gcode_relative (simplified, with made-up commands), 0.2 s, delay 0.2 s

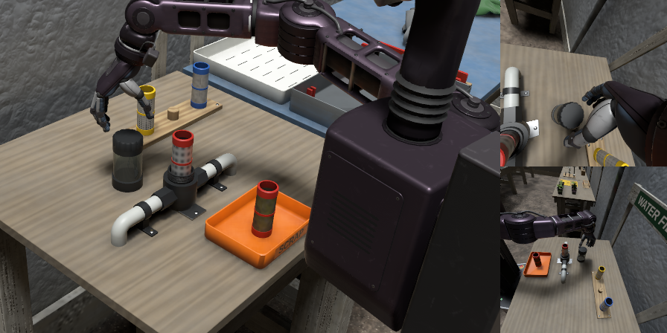R 595 16 140, -20 -28 -94, 56 75 -34, 68, tips 13 -1 105, 17 79 106, 4 80 106, -11 80 102, -23 81 90. Camera -293 624 765, 57 -61 -55, -67 -73 11

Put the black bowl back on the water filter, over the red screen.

G91 G1 X-0.3 Y-0.3 Z-15.7
